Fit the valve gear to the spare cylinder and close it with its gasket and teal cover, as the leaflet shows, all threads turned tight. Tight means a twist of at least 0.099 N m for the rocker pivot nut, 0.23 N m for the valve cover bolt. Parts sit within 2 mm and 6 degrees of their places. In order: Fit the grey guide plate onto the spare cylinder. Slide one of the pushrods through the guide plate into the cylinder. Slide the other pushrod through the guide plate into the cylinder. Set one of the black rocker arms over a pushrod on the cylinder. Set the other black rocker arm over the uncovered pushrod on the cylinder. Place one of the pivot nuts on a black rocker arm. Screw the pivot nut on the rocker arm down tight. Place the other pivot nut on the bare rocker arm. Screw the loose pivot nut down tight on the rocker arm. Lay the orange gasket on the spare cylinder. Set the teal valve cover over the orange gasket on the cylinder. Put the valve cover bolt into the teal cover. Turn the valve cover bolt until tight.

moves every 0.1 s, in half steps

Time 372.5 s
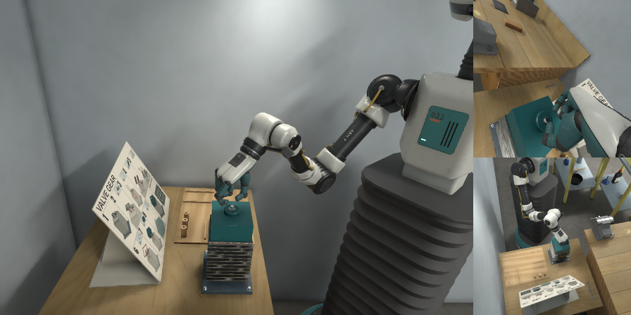C525 R507609413497600497422495437012t517528606i517566607m507544574r490540566l479540560e579611465

Rt500499500i500498500m500499501r499500500l500499500
Rt500501500i500499501r500500501
Rt501511496i501491497m500500499r500501499l500500499
Rt500501501i500502501m499500500r500501500l501500500
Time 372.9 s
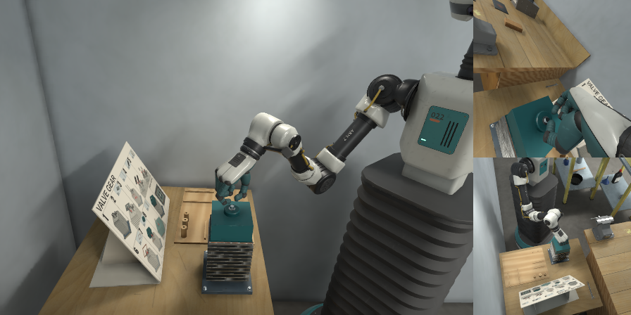C525 R507609413497600497422495437000t518535604i519557605m507543573r490540565l479539559e579611465

Rt500498501
Rr500500501l500500501
hold
hold
R504504499
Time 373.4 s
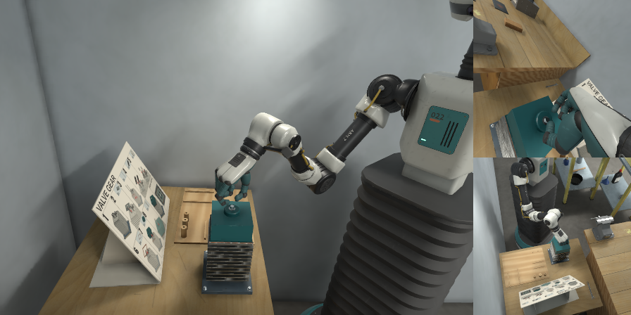C525 R507609413497600497422495437008t517530606i518564608m506543574r490541566l479539560e579611465

R503512497
R504516499
R504514499
R502510499
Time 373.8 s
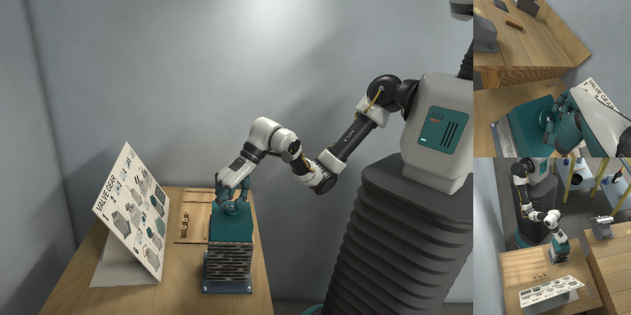C525 R507613413497600497422495437009t517530606i518564608m506543574r490541566l478539560e580612466

R502506499
hold
hold
Rt500505500i500495500
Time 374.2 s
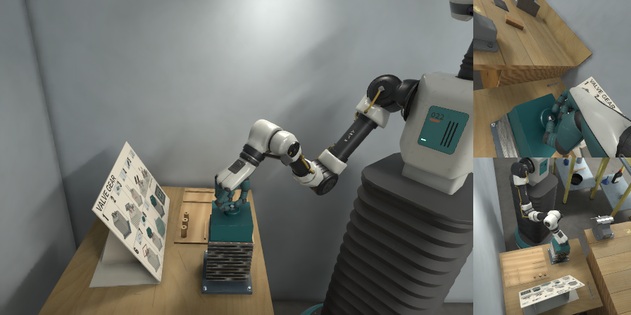C525 R507614413497600497422495437008t517530606i518564608m506543574r490541566l478539560e581612466

hold
Ri500495500
Ri501495500
Rt500496500i501495500
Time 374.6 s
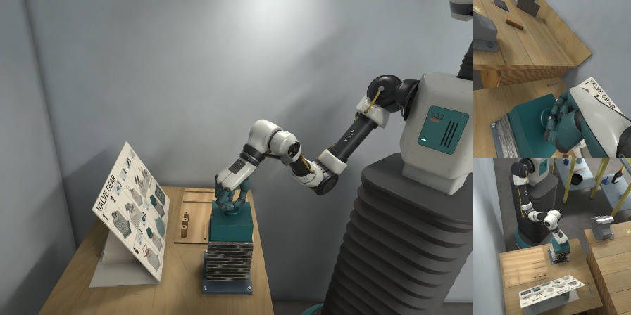C525 R507614413496600497422495437001t517534606i519558608m506543574r490541566l478539560e581612466

Rt500496500i500495500
Rt500499500i500499499
Rt501513494i502489492m500501499r500500499l500500499
Rt503525485i505479483m501500497r500500497l501500497
